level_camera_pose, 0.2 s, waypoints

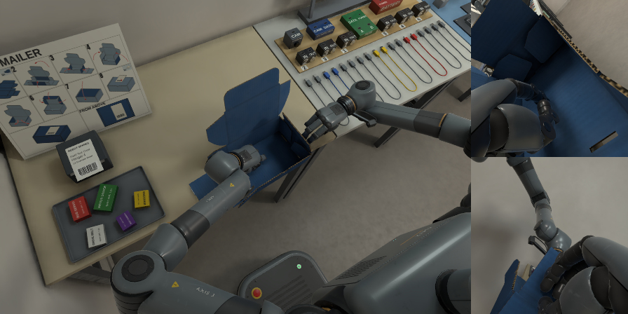R 293 847 463, -57 73 -38, -61 -69 -40, 7, tips 19 41 118, 25 63 122, 6 65 121, -13 40 64. L 101 932 401, -3 98 17, -78 8 -62, 0, tips 36 -77 94, 30 -110 121, 6 -40 64, -13 -38 60. Base. Camera 1791, 6 90 42, 100 -7 0
R573712366443573462439431460007t500500500i500500500m500500500r500500500 L525733350497598517422508438000t500500500i500500500m500500500r500500500 B500500500

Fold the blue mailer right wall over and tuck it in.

R570714364447577464436436458023t498480505i501511503m500509504r500500503 L525736350493599514421503439000i499510503
